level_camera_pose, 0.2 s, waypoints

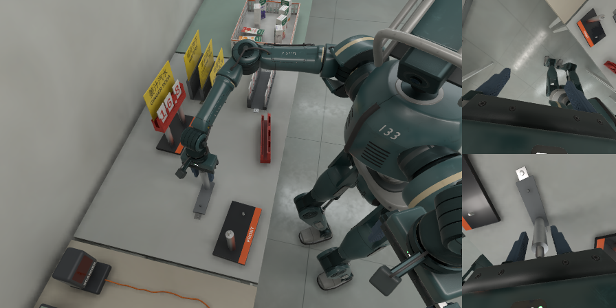R -155 907 546, 1 100 0, -93 0 36, 46. L 225 514 121, 0 100 0, -26 0 97, 110. Base. Camera 1822, -6 82 57, 100 7 0
R461727387501600500407500536046 L556628280500600500474500597110 B500500500

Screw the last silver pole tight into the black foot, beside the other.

R461727387500600500407500536017
